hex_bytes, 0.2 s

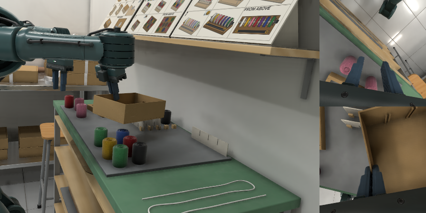R -146 225 1084, 19 95 24, 77 1 -64, 3. L -396 233 1221, -1 100 0, -84 -1 55, 35. Base. Camera 369, 2 22 97, 100 -9 0

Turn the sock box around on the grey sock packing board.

81F6708097758219A1FFF800800800800800800AED800800800
